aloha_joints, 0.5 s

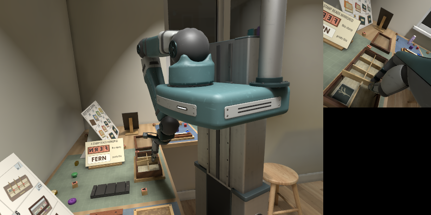R joints 92 79 138 -78 24, 76 -298 74, 24 -13 -96, -37 -93 3, 0, tips 15 37 124, 17 50 125, 6 44 67. Torso joints 881. Base. Camera 397 499 503, -42 -88 -21, -90 44 -5
[1.611, 1.374, 2.400, -1.355, 0.426, 0.00, 0.015, 0.037, 0.124, 0.017, 0.050, 0.125, 0.006, 0.044, 0.067, 0.881, 0.000, 0.000, 0.000]

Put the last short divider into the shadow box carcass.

[1.612, 1.387, 2.391, -1.364, 0.438, 0.00, 0.017, 0.042, 0.123, 0.018, 0.046, 0.124, 0.006, 0.044, 0.066, 0.881, 0.000, 0.000, 0.000]
